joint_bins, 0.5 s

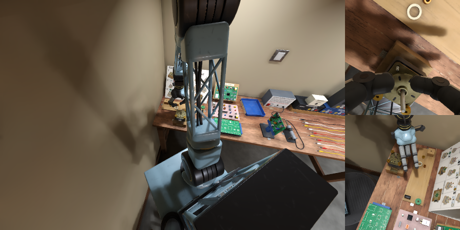R joints 9 19 -13 127 7 35 71, 520 -173 157, -1 0 -100, -15 -99 0, 19, tips 0 -23 158, 30 123 159, 0 20 160, -30 125 157. Torso joints 471. Base. Camera 4 167 835, 53 -29 -80, -49 -87 0

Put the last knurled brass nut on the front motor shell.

128 172 137 84 134 129 121 33 128 128 128 128 128 128 128 128 128 128 128 128 128 128 128 128
